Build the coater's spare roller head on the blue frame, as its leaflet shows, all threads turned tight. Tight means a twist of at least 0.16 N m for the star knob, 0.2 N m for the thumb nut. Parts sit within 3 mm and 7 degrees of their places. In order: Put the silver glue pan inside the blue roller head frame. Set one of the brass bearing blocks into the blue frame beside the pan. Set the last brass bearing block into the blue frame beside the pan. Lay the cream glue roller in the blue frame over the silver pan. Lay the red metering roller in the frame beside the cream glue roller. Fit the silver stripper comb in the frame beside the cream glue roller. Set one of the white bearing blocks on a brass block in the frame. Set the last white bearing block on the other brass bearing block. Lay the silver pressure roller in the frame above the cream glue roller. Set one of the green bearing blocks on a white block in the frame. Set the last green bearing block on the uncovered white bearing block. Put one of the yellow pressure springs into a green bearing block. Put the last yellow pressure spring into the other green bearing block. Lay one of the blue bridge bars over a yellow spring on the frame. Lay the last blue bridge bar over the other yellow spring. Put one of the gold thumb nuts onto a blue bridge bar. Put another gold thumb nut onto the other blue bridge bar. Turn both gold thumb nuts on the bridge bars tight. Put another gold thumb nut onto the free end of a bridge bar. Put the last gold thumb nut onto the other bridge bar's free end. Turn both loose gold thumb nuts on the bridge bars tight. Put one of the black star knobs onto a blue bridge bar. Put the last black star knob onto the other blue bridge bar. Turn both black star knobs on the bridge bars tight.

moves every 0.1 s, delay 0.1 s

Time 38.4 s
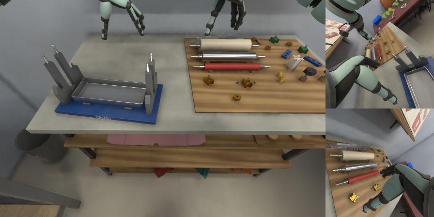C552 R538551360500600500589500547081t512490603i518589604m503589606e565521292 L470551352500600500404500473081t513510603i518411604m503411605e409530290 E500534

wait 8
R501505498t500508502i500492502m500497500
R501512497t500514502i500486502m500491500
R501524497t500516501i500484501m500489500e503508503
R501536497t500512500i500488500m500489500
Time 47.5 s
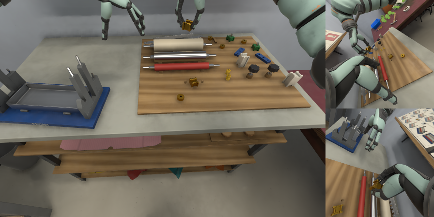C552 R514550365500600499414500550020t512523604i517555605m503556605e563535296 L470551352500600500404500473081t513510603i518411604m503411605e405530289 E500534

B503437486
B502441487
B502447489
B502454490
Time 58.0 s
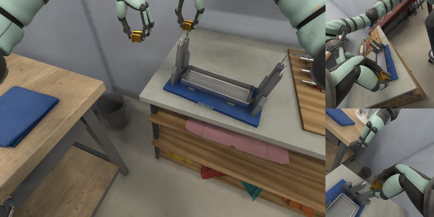C552 R515550364500600499414500550020t512523605i518555605m504556605e568535295 L479550348500600500401500513020t513477604i517445605m504445605e426533295 E500534

B500507505
hold
hold
hold
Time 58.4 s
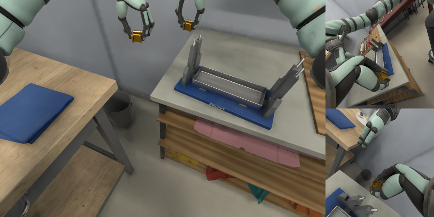C552 R515550365500600499414500550020t513523605i518555605m504555605e567535295 L480550348500600500401500513020t513477604i517445605m504445605e425533295 E500534

hold
R504499498
R510500498500501500500
R516503498500502500500
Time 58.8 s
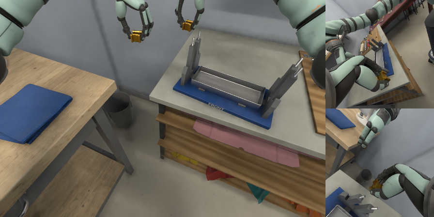C552 R515550365500600499414500550020t513523605i518555605m504555605e567535295 L479550349500600500401500513020t513477604i517445605m504445605e424534295 E500534

R518507499
R512512498
R505515498
R501513498500501499500
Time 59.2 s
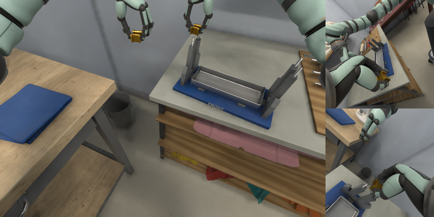C552 R521554365500600499414500552020t513523605i518555605m504555605e572538295 L479550349500600500401500513020t513477604i517445605m504445605e424534295 E500534

R500508498
hold
R500499498
hold
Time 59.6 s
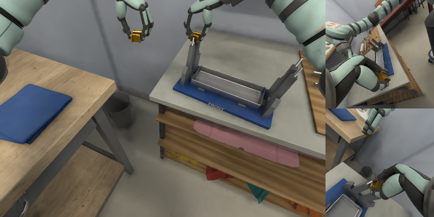C552 R521558365500600499415501552020t513523605i518555605m504555605e574541294 L479550348500600500401500513020t513477604i517445605m504445605e424533295 E500534

hold
hold
hold
R499498498
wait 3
R500500499502499500500
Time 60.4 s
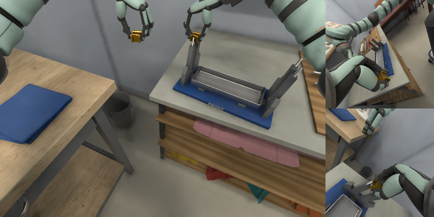C552 R521559365500600499415501552020t513523605i518555605m504555605e574541295 L479550348500600500401500513020t513477604i517445605m504445605e424534295 E500534

R501504499503499500500
R501512499
R501517498
R500518498
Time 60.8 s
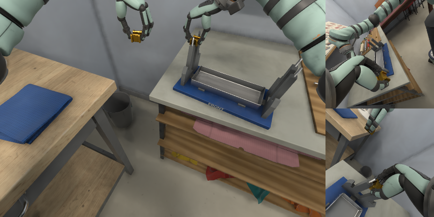C552 R521563365501600502414499552020t513523605i518555605m504555605e576544294 L479550349500600500401500513020t513477604i517445605m504445605e424534295 E500534

R499514499
R499507498
R500500498
hold
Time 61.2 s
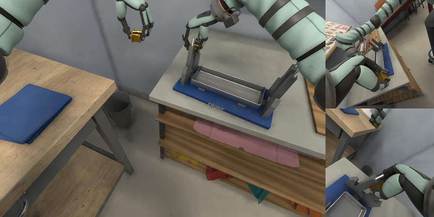C552 R521568365500600502414499552020t513523605i518555605m504555605e577548294 L479550348500600500401500513020t513477604i517445605m504445605e424533295 E500534

hold
Rt501521493m500506500
hold
hold
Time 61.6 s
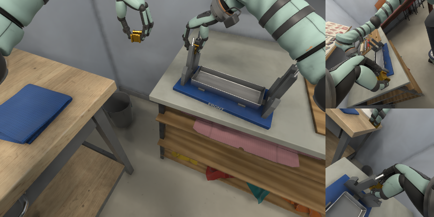C552 R521568365500600502414499552021t513523605i518555605m504557605e577548294 L479550349500600500401500513020t513477604i517445605m504445605e424533295 E500534

Ri499486496m501507500
Rm500508500
Rm500508500
Rm500508500
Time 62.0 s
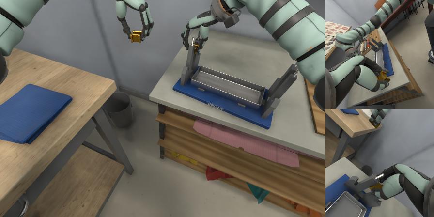C552 R522568365500600502414499552025t513524605i518556606m504566605e577548294 L479550349500600500401500513020t513477604i517445605m504445605e424534295 E500534

hold
hold
hold
R498498498503500498500
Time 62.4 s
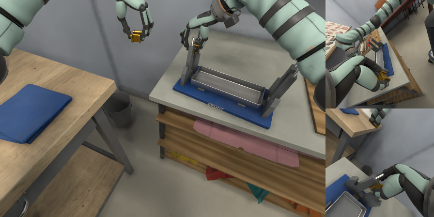C552 R522568365500600502415499552028t513524604i518556606m504572605e577548294 L479550349500600500401500513020t513477604i517445605m504445605e424534295 E500534

R498498497507500495500
R497497496513500492500 Lt502480493i500512496
R497497495519499489500
R497498495523499486500
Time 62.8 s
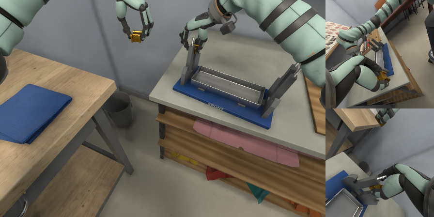C552 R521568365510598516415500552028t513524604i518556606m504572605e580548293 L479550349500600500401500513020t513477604i517445605m504445605e424534295 E500534

R496498495524500485500
R496499495524500485500 Lm499508496
R496500495524500485500
R497503496521500487500
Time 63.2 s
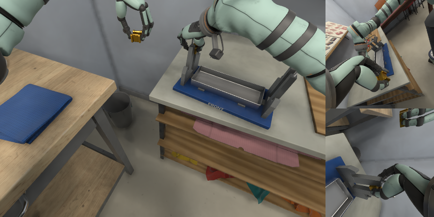C552 R521568364530582549414500552028t513524604i519556606m504572605e585550291 L479550349500600500401500513020t513477604i518445605m503445605e424534295 E500534

R497507497516499490500
R498513498509499494500
R498518499504500497500
R498519499
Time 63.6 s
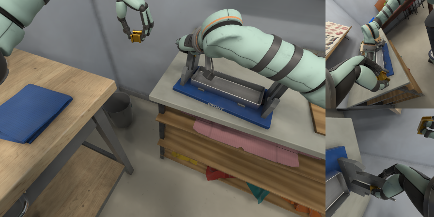C552 R521572364539566564414500552027t512524604i518556606m504572605e587555290 L479550349500600500401500513020t513477604i518445605m503445605e424534296 E500534

R498520499
R498521499
R499520499
R499518499
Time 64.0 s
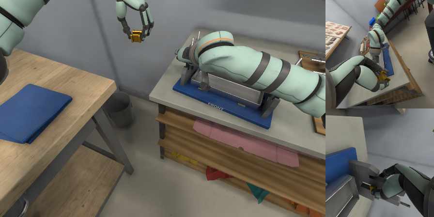C552 R521581364539565565414500552027t512524604i518556606m504572605e587560289 L479550349500600500401500513020t513477604i518445605m503445605e424534296 E500534

R498516499
R498511499
R498506499
hold
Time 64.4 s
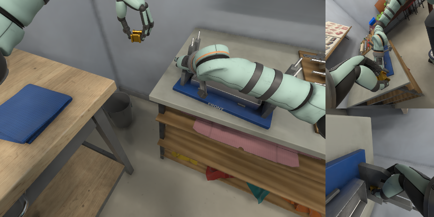C552 R521587364539565565414500552027t511524604i518556606m504572605e587564289 L479550349500600500401500513020t513477604i518445605m503445605e424534296 E500534

R499502499 Lm501507498
hold
hold
Rt503515496i499489497
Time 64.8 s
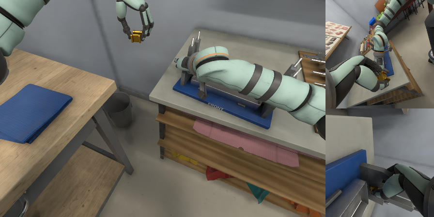C552 R521588364539565565414500552027t511524604i518556606m504572605e587564289 L479550349500600500401500513020t513477604i518445605m503445605e424534296 E500534

Rt501505499i500496499
Rt500499500i500501500
R498497498t500499500m500502500
R497494495i500501500m500501500
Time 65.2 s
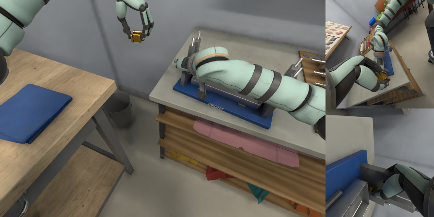C552 R521588364539565565414500552030t511522605i518557606m504572605e587565288 L479550349500600500401500513020t513477604i518445605m503444605e424534295 E500534

R495490491m500499500e499494502
R493487488m500497500
R491483484m500496500
R489480481t500496500i500505500m500495500
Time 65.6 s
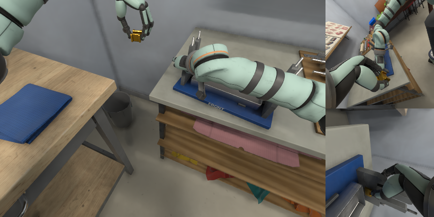C552 R518584360539565565414500552030t511522605i518557606m504572605e587562289 L479550348500600500401500513020t513477604i518445605m503444605e424533295 E500534

R488478479t501496500i500504500m499495500
R489478478500501501500m499495500
R496478478499504504500m499495500
R505478478497508507500t501499500m500495500
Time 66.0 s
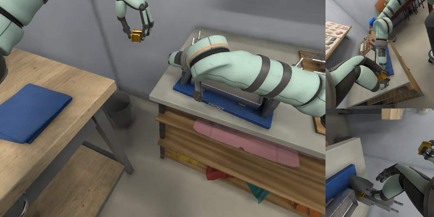C552 R514575351539566564415499553033t512518605i518561606m503566605e586558290 L479550348500600500401500513020t513477604i518445605m503444605e424533295 E500534

R517476477495515513500m500496500
R528475475493521518500
R538474473490525522500
R544473472487528525500
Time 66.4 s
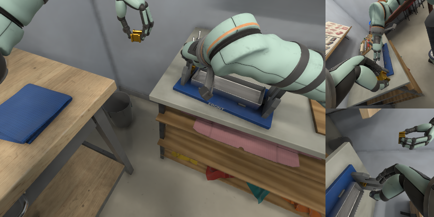C552 R523566340537579548432487572031t512518605i518561606m503562605e591553288 L479550348500600500401500513020t513477604i518445605m503444605e424533295 E500534

R548473473484528526500
R548474474482527525500
R542477476483523522500
R534481480485518518500
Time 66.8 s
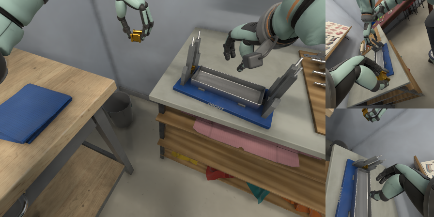C552 R542556328516597516472489595031t513518605i518561606m503561605e606542277 L479550349500600500401500513020t513477604i518445605m503444605e424533295 E500534

R524487487489513513500
R514491492493508508500
R506495496
hold
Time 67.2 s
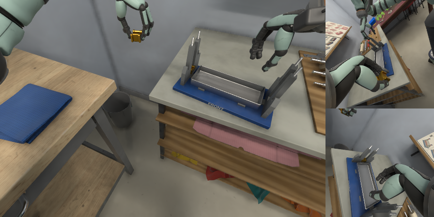C552 R551551322500600501489499599031t513518605i518561606m503561605e614535266 L479550349500600500401500513020t513477604i518445605m503444605e424534295 E500534

hold
hold
hold
B499498496
B498490485
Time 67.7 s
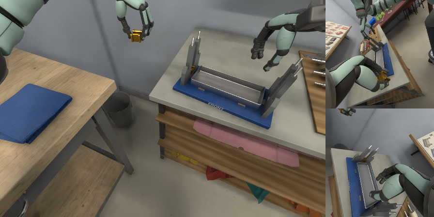C552 R551551322500600500489500599031t513518605i518561606m503561605e615535266 L479550349500600500401500513020t513477604i518445605m503445605e424533295 E500534

B496480470
B493471455
B490463443
B488458435
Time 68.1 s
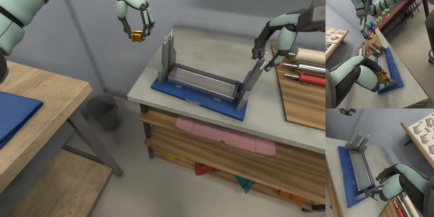C552 R552551322501600500489500599031t513518605i518561606m503561605e613535268 L480550348500600500401500513020t513477604i518445605m503445605e421533293 E500534

B488456432
R498497497500500500500 B488457433
B489461439
B491466447
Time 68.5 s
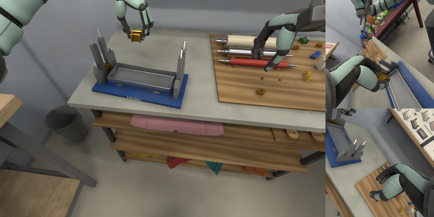C552 R551551322500600500489500599031t513518605i518561606m503561605e610535269 L479550348499600500401499513020t513477604i518445605m503445605e418533294 E500534

R496498499 B494474460
B496484475
B498494490
hold
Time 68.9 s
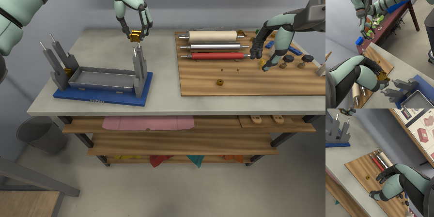C552 R550552323500600500489500599031t513518605i518561606m503561605e612535267 L478550349499600500401499513020t513477604i518445605m503444605e421534295 E500534

hold
hold
hold
hold
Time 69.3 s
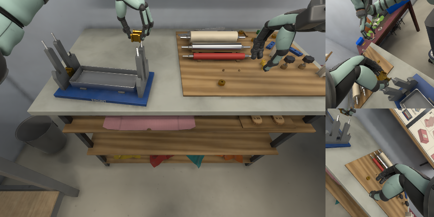C552 R551551322500600500489500599031t513518605i518561606m503561605e615535266 L479550349500600500401500513020t513477604i518445605m503445605e425533295 E500534

hold
hold
hold
hold
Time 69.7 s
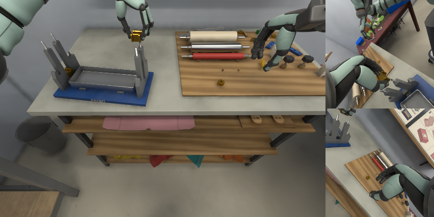C552 R551551322500600500489500599031t513518605i518561606m503561605e615535266 L479550349500600500401500513020t513477604i518445605m503445605e424533295 E500534

L499503501
L498508503
L496513504
L496515505
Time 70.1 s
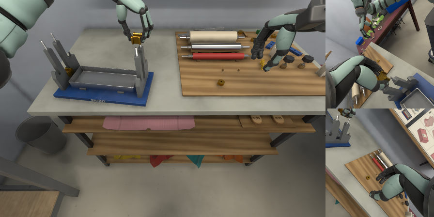C552 R551551322500600500489500599031t513518605i518561606m503561605e615535266 L478553350500600500401500513020t513477604i518445605m503445605e425535296 E500534

L498512502
L499508499
hold
L499499498
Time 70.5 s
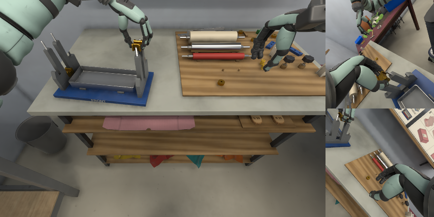C552 R551551322500600500489500599031t513518605i518561606m503561605e615535266 L478558351500600500401500513020t513477604i518445605m503445605e424538296 E500534

hold
hold
L500502498501499499500
L501506499
L500512499t501481494m500508497
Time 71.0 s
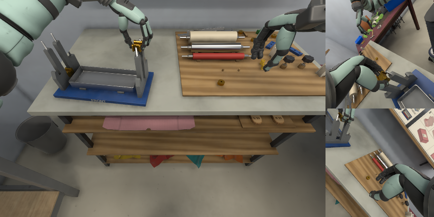C552 R551551322500600500489500599031t513518605i518561606m503561605e615535266 L478559351500600501401500513020t513477604i518445605m503445605e423539296 E500534

L500517498
L499517498
L499513498
L499507498
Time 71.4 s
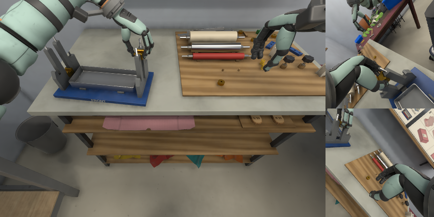C552 R551551322500600500489500599031t513518605i518561606m503561605e615535266 L478566352500600501401500512020t513477604i518445605m503445605e422544296 E500534

hold
hold
hold
Lm500494500
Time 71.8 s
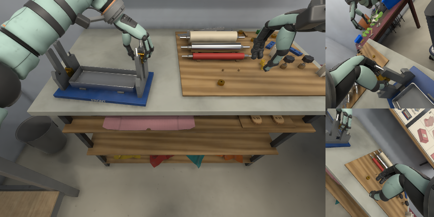C552 R551551322500600500489500599031t513518605i518561606m503561605e615535266 L478568352500600501401500512020t512477604i518445605m503445605e421545296 E500534

hold
Lm501495499
Lm500493500
Lm500492500
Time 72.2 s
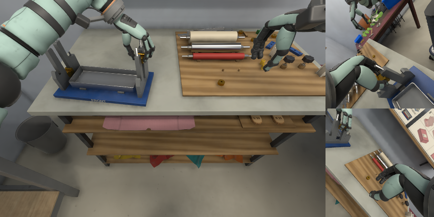C552 R551551322500600500489500599031t513518605i518561606m503561605e615535266 L478568352500600501401500512022t512476604i518444605m503439605e421545296 E500534

Lm499492501
Lm499492500
hold
hold
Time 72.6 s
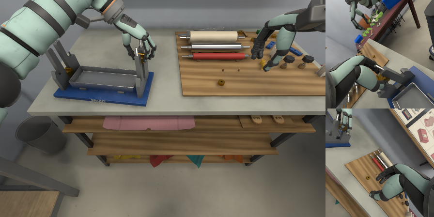C552 R551551322500600500489500599031t513518605i518561606m503561605e615535266 L478568352500600501401500512027t512476604i518444605m502430605e421545296 E500534

hold
L500498498504500499500
L500498497508500499500
L499498496515500498500
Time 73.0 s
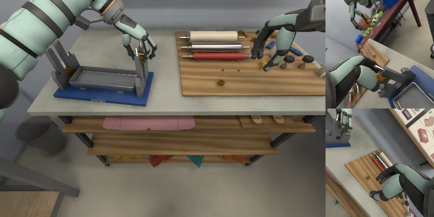C552 R551551322500600500489500599031t513518605i518561606m503561605e615535266 L478569352501600505401501512028t512476604i518444605m502427605e420546296 E500534

L499498495521500497500
L499498494526501497500
L499498493528501496500
L500499493528500496500
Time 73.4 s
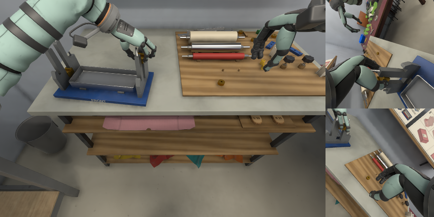C552 R551551322500600500489500599031t513518605i518561606m503561605e615535266 L478568351505592538401500512028t512476604i518444605m502427605e408552292 E500534

L500500494527500496500
L500503495523501497500
L500507495518501498500e488520489
L500512496511500499500
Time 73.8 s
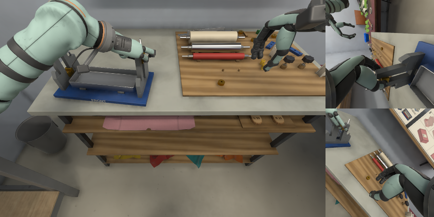C552 R551551322500600500489500599031t513518605i518561606m503561605e615535266 L478569351510571569401501513027t511476604i518444605m502427605e398563285 E500534

L500518498504500499500
L501520498
L501521498
L501521498
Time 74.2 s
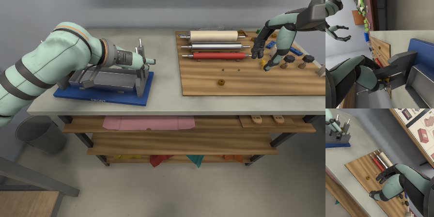C552 R551551322500600500489500599031t513518605i518561606m503561605e615535266 L478576350511566574401502513027t511476604i518444605m502427605e395569282 E500534

L501521498
L500519498
L500516498
L501511499
